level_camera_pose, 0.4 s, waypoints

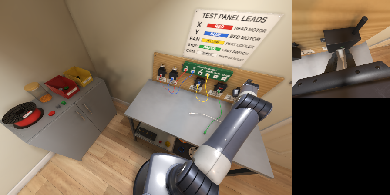R 765 602 541, 49 78 39, 85 -34 -39, 26. Base. Camera 1537, 0 75 66, 100 0 0
R691650385549578539585466461026 B500500500

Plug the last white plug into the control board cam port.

R687645380
